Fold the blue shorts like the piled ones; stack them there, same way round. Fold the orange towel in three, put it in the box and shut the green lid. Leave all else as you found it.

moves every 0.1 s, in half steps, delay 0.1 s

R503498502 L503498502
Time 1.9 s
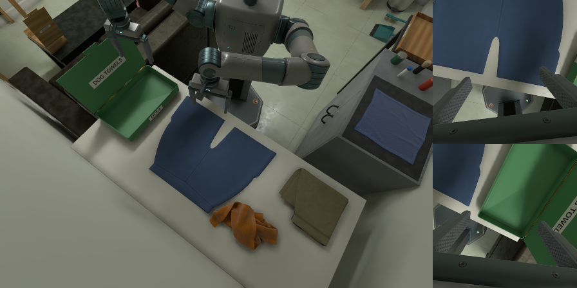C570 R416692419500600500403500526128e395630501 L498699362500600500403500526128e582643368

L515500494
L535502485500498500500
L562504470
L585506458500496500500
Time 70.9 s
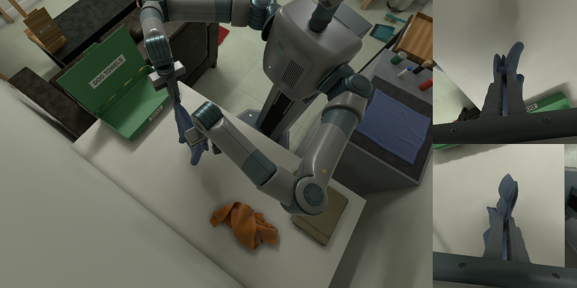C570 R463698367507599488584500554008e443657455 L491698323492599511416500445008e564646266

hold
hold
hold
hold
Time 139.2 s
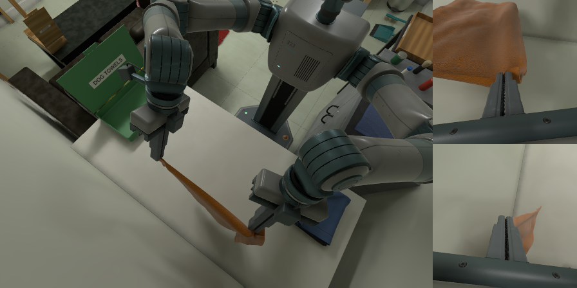C570 R465633288475590464552544574003e470610388 L525632245474590464592512463003e620603288

hold
hold
hold
hold
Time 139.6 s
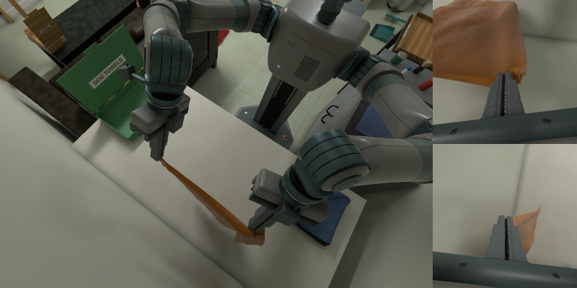C570 R465633288475590464551544574003e470610388 L525632245474590464592512463003e620603288

hold
hold
hold
hold
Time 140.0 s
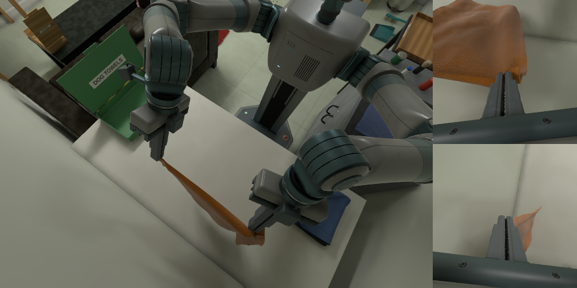C570 R465633288475590464552544574003e470610388 L525632245474590464592512463003e620603288

hold
hold
hold
hold
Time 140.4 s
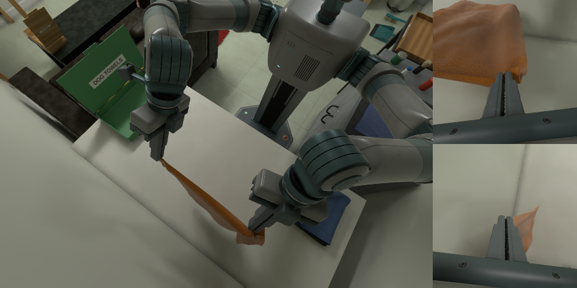C570 R465633288475590464552544574003e470610388 L525632245474590464592512463003e620603288

hold
hold
hold
hold
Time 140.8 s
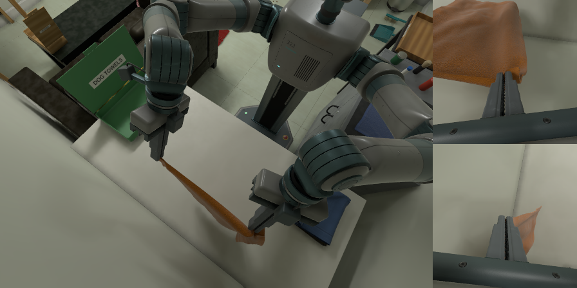C570 R465633288475590464552544574003e470610388 L525632245474590464592512463003e620603288

hold
hold
hold
hold
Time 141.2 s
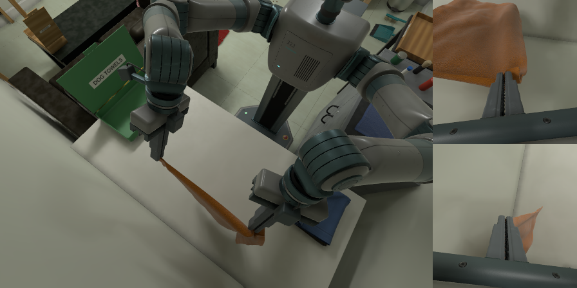C570 R465633288475590464552544574003e470610388 L525632245474590464592512463003e620603288

hold
hold
hold
hold
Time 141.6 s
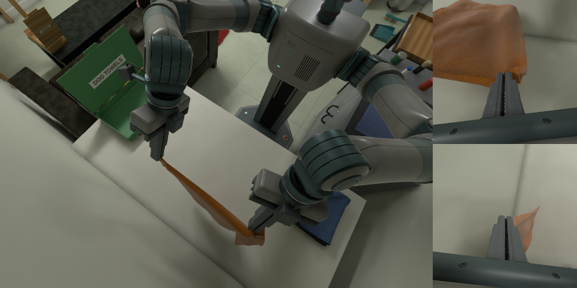C570 R465633288475590464552544574003e470610388 L525632245474590464592512463003e620603288

hold
hold
hold
hold
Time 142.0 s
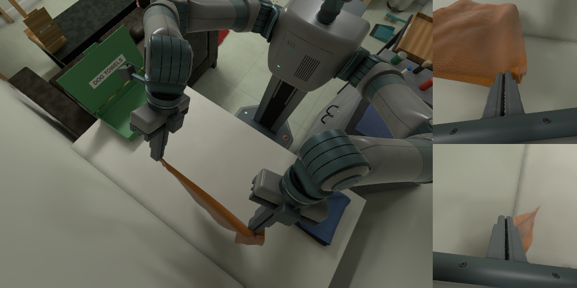C570 R465633288475590464552544574003e470610388 L525632245474590464592512463003e620603288

hold
hold
hold
hold
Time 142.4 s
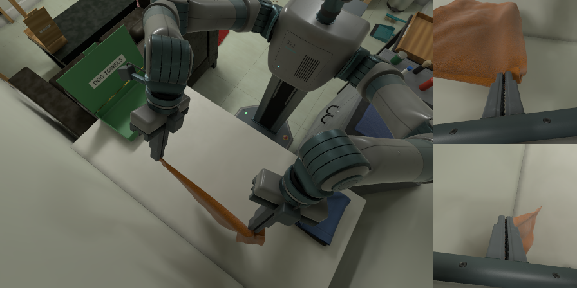C570 R465633288475590464552544574003e470610388 L525632245474590464592512463003e620603288

hold
hold
hold
hold
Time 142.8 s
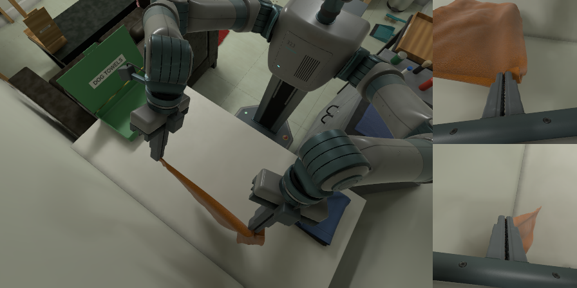C570 R465633288475590464552544574003e470610388 L525632245474590464592512463003e620603288

hold
hold
hold
hold
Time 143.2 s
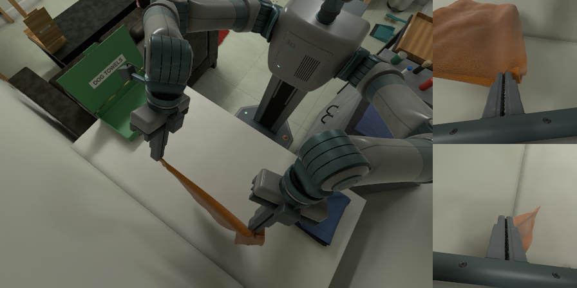C570 R465633288475590464552544574003e470610388 L525632245474590464592512463003e620603288

hold
R491500505 L493506502
R481502505 L483512502
R468504505499502502500 L469522503497500500500
R459508506 L461530504
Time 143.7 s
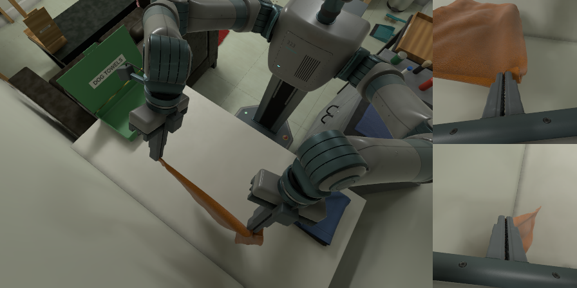C570 R464633288475590464551544574003e470610388 L524633245474590464592512463003e618604288

R457512509498500503500 L458536508
R457516512 L458538510
R458524515499500502500 L459542513
R459532519 L461544517
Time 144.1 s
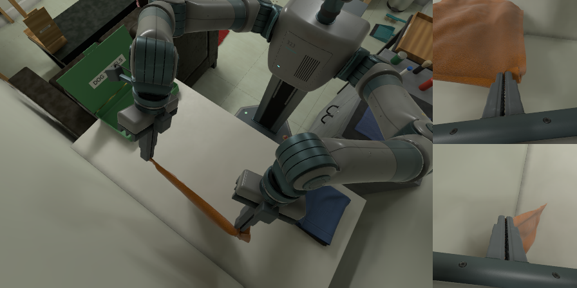C570 R457634288474589463551545573003e468612389 L517639246474589464592512463003e613606288

R470540522501500498500 L472546519501500498500
R481546523502500497500 L485548522502500497500
R502546530504500498500 L506546528
R517544537504502498500 L521544535505500497500
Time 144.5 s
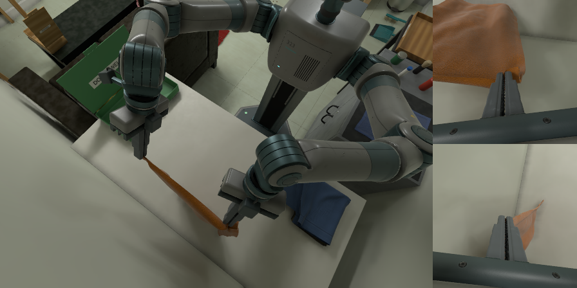C570 R451641291475590464551544574003e463616393 L511646249474590464592512463003e609609288

R529540544505502497500 L532540541e524510486
R532538546505500497500e477518525 L535538543505498497500
R532536546505500497500e479516527 L535538546505500497500
R532536546505500497500 L535538546507500495500
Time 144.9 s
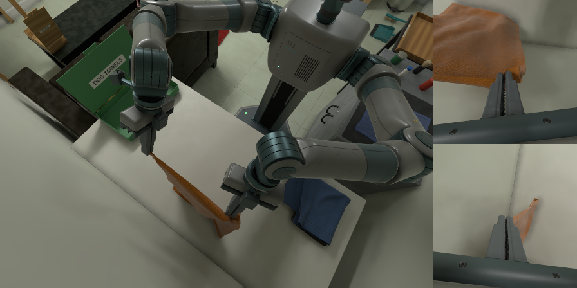C570 R454648296476591466552542574003e459619397 L514653254476591466592511464003e613611286

R532536546505500497500 L534538545507500495500
R531536545505500497500 L535538543
R531538545507500495500 L535538543505500497500
R532538546 L535540543507500495500
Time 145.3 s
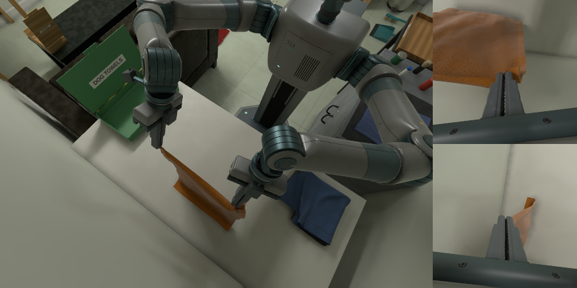C570 R459653303477592468553539575003e455622402 L519659261477592469593511464003e618612283

R532538546507500495500 L535540543
R531538545 L535540543505500494500
R531540545507500495500 L535540543505500494500
R531540545507500495500 L533540542508500493500
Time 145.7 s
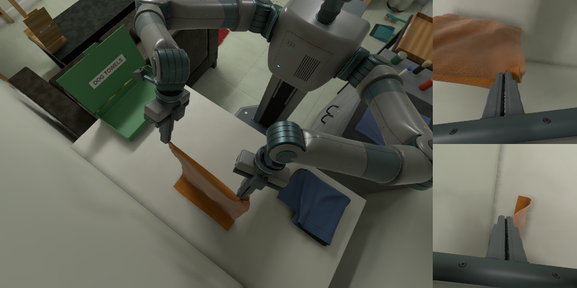C570 R464660310480593471553536577003e453625406 L523665268479593471593510464003e622614282

R531542545509502495500 L533542542508500493500
R531542545509502495500 L533542542508500493500
R531542545509500495500 L533544542507498495500
R531542545507500495500 L533542542507498495500
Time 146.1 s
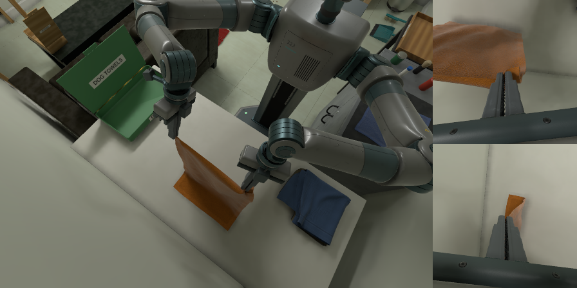C570 R468666316482595474555532577003e450628409 L528671275482595475593508464003e624616280

R529542544507500495500 L533542542507500495500
R529542544507500495500 L533542542508500493500
R529542544509500495500 L532544541508500493500
R529542544 L532544541
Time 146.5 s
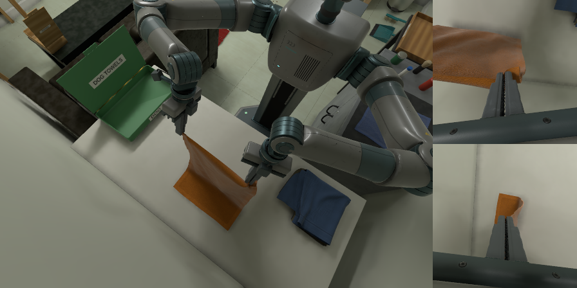C570 R473673323484596477555528579003e448631412 L532678281484596478593508465003e627619279

R530544542508500496500 L532544541507500495500
R530544542507500495500 L533544539507500495500
R530542542507500495500 L533544539507500495500
R528542542507500495500e493516512 L532544541507500495500e504516495
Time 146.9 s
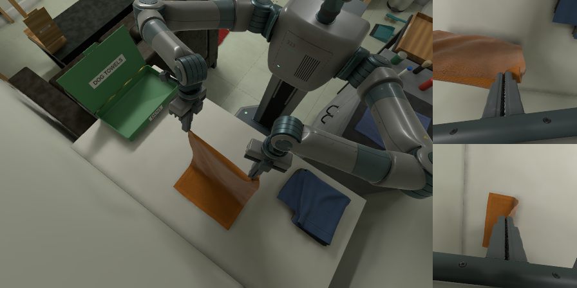C570 R477680329486597480556524580003e447635415 L537685287486597481593507465003e628622277

R527542540508500496500 L530542539505500494500
R524538537508500496500 L528538535505500494500
R521532532 L523532529
R516524525505500497500 L519524521
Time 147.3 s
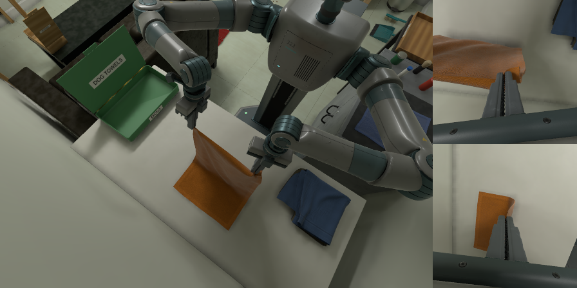C570 R481687335489598484556520580003e446637417 L541692293488598484594505465003e629624276

R512514517 L513514513502500497500
hold
L506504505501500498500
hold
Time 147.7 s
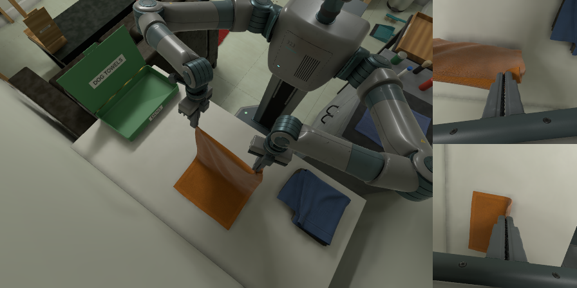C570 R483690337490598485556518581003e445638418 L543695295490598486594505465003e629626276

L506500502
hold
L504498501
hold
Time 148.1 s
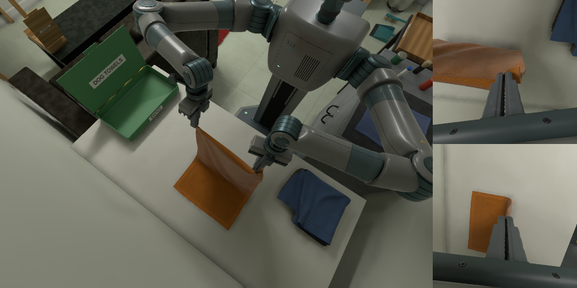C570 R483690337490598486556517581003e445638418 L543696296490598486594505465003e630626276

hold
hold
hold
hold
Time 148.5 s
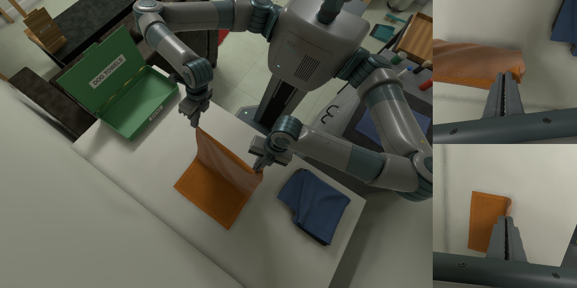C570 R483690337490598486556517581003e445639418 L543696296490598486594505465003e630626276

hold
hold
hold
hold
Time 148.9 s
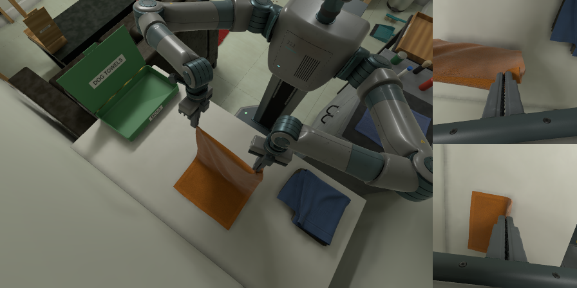C570 R483690337490598486556517581003e445639418 L543696296490598486594505465003e630626276

hold
hold
hold
hold
hold
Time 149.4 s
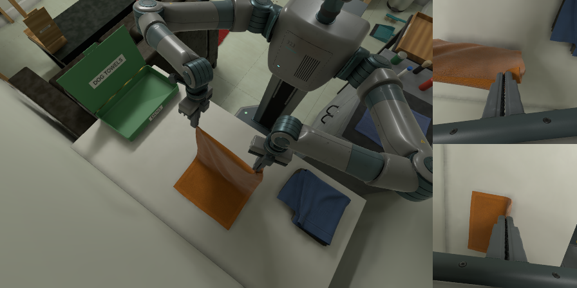C570 R483690337490598486556517581003e445639418 L543696296490598486594505465003e630626276

hold
hold
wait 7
R507508511 L508506509
R512518520501500498500 L516516518501498498500
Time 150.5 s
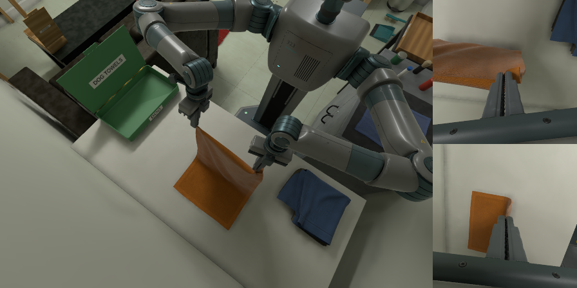C570 R483690337490598486556517581003e445639418 L543696296490598486594505465003e630626276

R521530532504500498500 L523528529502498497500
R526538538505500497500 L528536535504500495500
R530542542505500497500 L530540539505500497500
R530544542505500497500 L532544541505500497500
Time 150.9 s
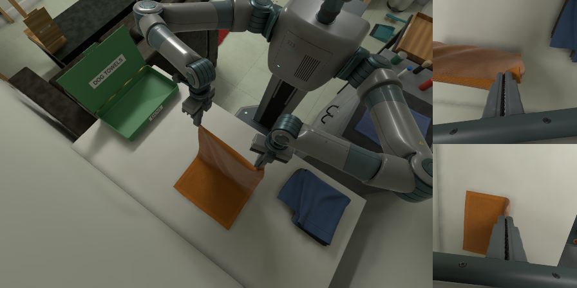C570 R486695342491599487556516581003e444641419 L546700300491599487594504465003e630628275

R530546542505502497500 L530546539505500497500
R529548541505502497500 L530548539504500495500
R529548541505500497500 L530548539504500495500
R529550541507500495500 L530548539505500494500
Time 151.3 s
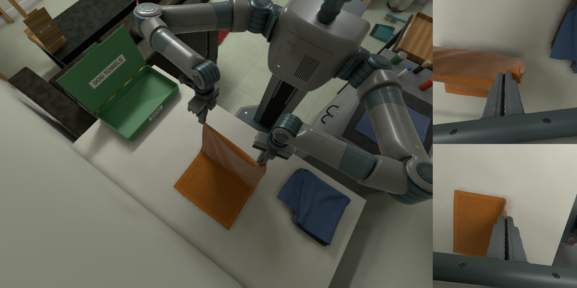C570 R491703348493599489557513581003e443645421 L550708306492599490594504465003e631632274

R529550541508500496500 L530550539507500495500e495522496
R527552540508500496500 L530550536507498495500e492528497
R527552540508500496500 L528552535e492528497
R526552538 L528552535505500497500
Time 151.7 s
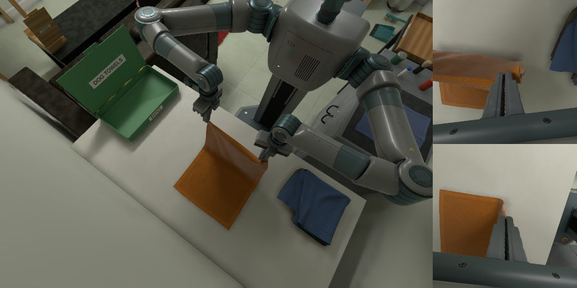C570 R495712354495600493557509581003e443649422 L555716312495600493594503466003e630636274

R526552538505500497500e498528506 L528552535505500497500
R524554537505500497500e499528504 L527554534507500495500
R525556536507500495500 L527556534505500494500
R524558534 L525560533504500495500
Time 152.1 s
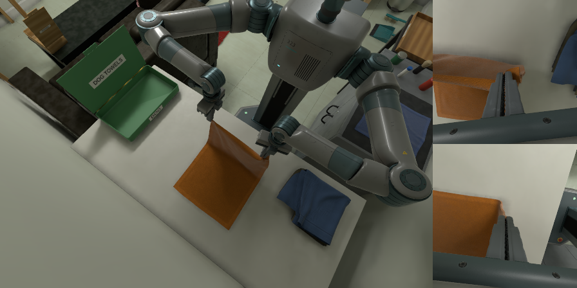C570 R499720359497600496558505582003e442654424 L558725318497600497594502465003e629641273

R524560534505500497500 L525562533504500495500
R521560532505500497500 L522562530504500495500
R515554522508500496500 L517554521507500495500
R505546509509500495500 L508546506508500493500
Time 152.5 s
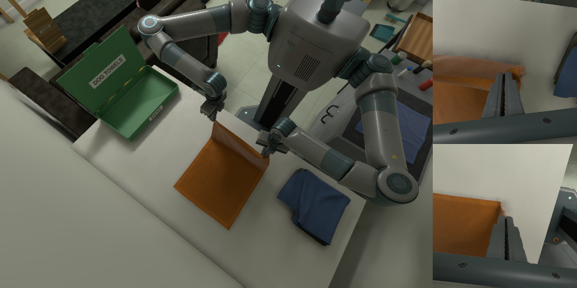C570 R502730364499600498558502582003e442660425 L562735323499600499594501465003e628648272

R491538485512500492500 L496538486512498492500
R479530468513500490500 L484532469513498490500
R471526456516500490500e506510474 L476524460513500490500
R468522454515500491500e508506468 L472522458513500490500
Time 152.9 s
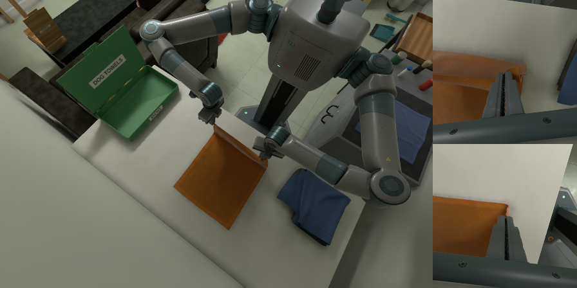C570 R500737361504600505558494582003e443664423 L560741320504600506594499466003e628654272

R468520454515500491500 L472518458513500490500
R468518457513500490500 L472518458513500490500e479514504
R468520457513500490500 L474518459513500490500
R470522458512500492500 L476522460513500490500
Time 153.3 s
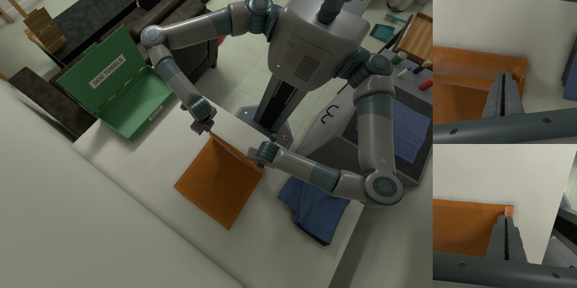C570 R495740354510599513557483580003e444666418 L555745313509599514594496465003e626657272

R471528459513500493500 L477526461512500492500
R473532460513500493500 L477528461512500492500
R474536462513500493500 L477532464510500490500
R473538463512498492500 L478536467510500490500
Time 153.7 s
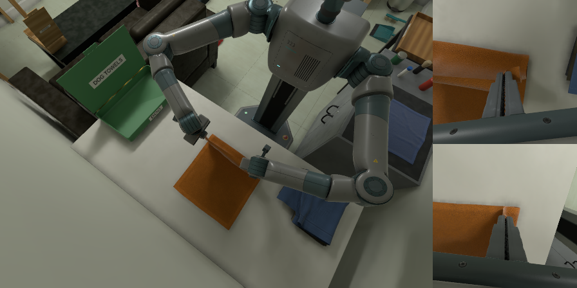C570 R490745346515597521556475579003e446668411 L551749307514597522593494465003e622660273

R473540466512500492500 L479536468510500490500
R475542467512500492500 L481538469512500492500
R477544468511500493500 L482540471511500493500
R480546471511500493500 L484542472509500492500
